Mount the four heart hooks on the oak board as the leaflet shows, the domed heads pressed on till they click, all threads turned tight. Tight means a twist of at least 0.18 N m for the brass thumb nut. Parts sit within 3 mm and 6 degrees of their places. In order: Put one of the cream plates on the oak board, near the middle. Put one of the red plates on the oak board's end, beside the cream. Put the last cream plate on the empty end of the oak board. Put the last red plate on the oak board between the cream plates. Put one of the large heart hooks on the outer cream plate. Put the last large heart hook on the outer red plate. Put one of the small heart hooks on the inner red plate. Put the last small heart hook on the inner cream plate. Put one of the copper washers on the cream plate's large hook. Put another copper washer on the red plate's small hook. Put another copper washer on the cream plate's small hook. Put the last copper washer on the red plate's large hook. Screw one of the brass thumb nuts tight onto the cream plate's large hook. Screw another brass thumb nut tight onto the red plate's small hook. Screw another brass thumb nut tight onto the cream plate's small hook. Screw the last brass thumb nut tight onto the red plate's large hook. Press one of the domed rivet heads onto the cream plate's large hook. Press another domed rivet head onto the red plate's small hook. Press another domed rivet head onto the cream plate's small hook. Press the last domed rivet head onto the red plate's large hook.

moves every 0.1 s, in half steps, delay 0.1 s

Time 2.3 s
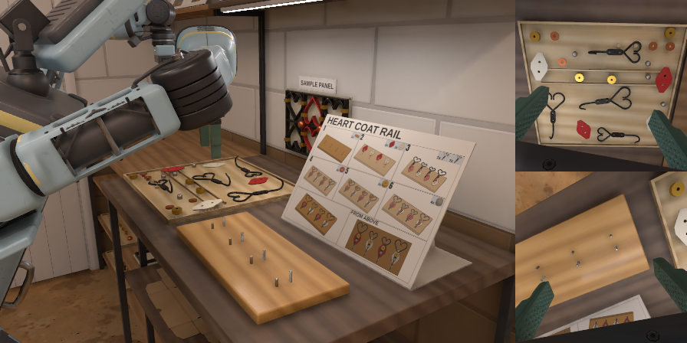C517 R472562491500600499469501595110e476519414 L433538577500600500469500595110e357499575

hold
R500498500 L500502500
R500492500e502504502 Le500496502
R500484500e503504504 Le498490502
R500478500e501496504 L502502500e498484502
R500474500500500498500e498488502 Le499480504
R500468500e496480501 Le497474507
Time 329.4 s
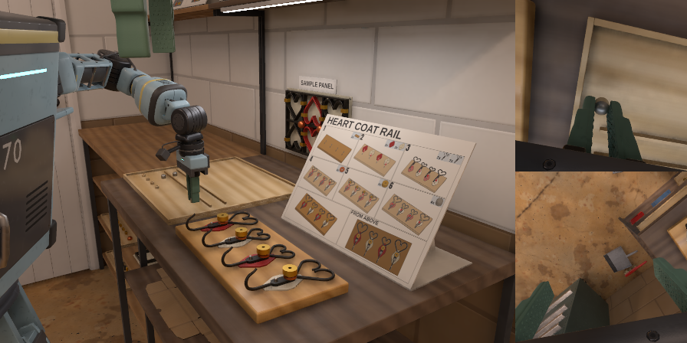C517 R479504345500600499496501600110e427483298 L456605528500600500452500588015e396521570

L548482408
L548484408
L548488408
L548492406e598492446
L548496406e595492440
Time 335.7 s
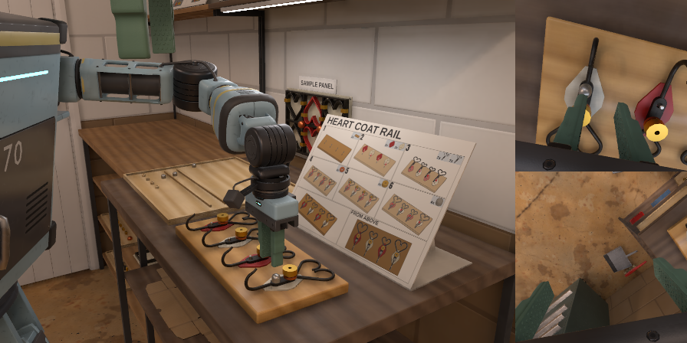C517 R479504345500600500496500600110e427483298 L503600438500600500452500588031e465526499

L453494598e472478603
L451502600e463486600
L449502601e457492597
L451500600e450492594
L451504598e445494589
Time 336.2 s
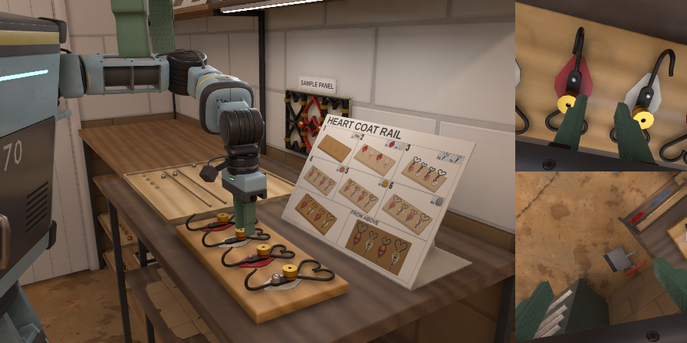C517 R479504345500600500496500600110e427483298 L490598465501600500452500588031e456520527

L451500598e436494587
L451500600e429494582
L449502601
L449502599
L453500598
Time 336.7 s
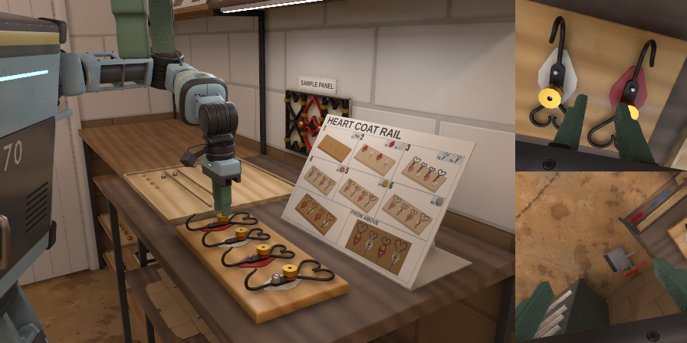C517 R479504345500600500496500600110e427483298 L476598492501600500452500588031e437519551

L453500598
L451502598
L449504599
L451506598
L451508598
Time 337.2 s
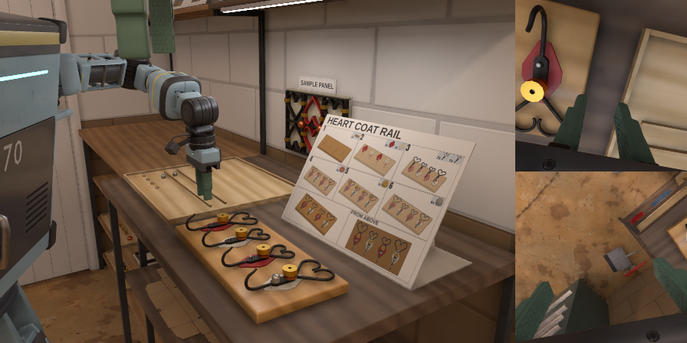C517 R479504345500600500496500600110e427483298 L463598519500600500452500588031e410520567

L451508598
L451506598
L451506598
L453508598
L453508598e422510496
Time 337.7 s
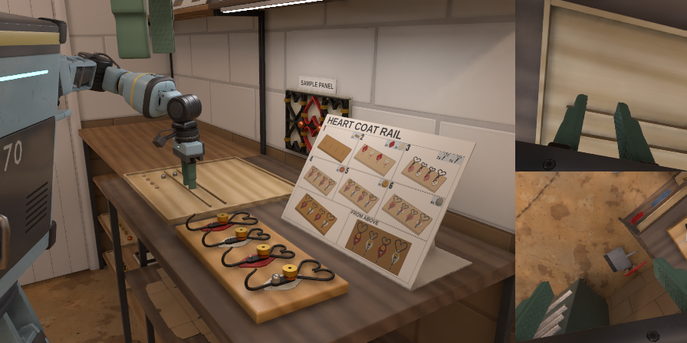C517 R479504345500600500496500600110e427483298 L449600546500600500452500588031e382522571

L451506598e430514492
L451506598e435512489
L455504598500500500500
L449512599
L455504600
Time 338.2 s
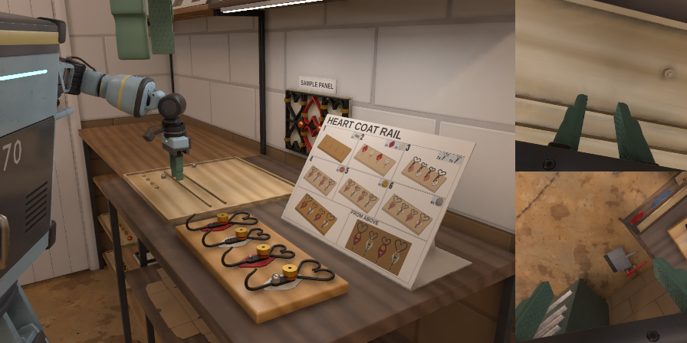C517 R479505345500600499496501600110e427483298 L435602574500600500452500588031e363524569

L451506598e470506491
L451506598e476508492
L452508596500500500500e489504496
L456508593e498502498
L465512573
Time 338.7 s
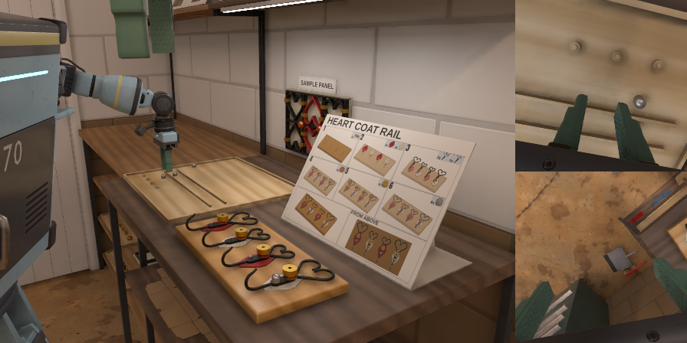C517 R479504345500600500496500600110e427483298 L422604601500600500452500588031e357525567

L477514551
L486510525
L495502507
hold
hold
L500514500
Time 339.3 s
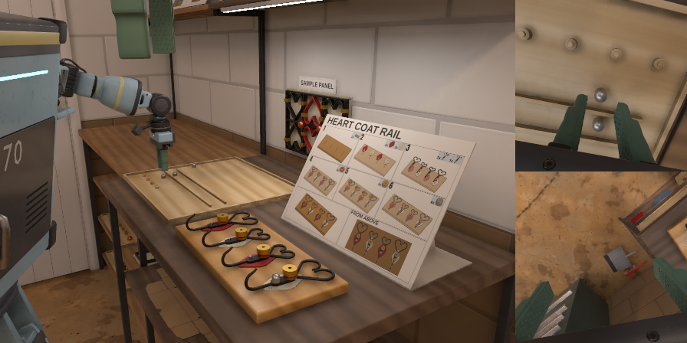C517 R479504345500600500496500600110e427483298 L417606610500600500452500588031e358525568

L500528500
L500532500
L502528500
L502518500
L500508500
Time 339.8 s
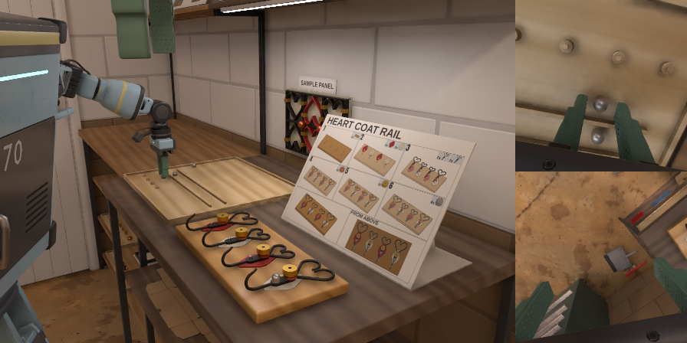C517 R479504345500600499496501600110e427483298 L418612610500600500452500588031e361526569

hold
hold
L500500500500500498477
hold
hold
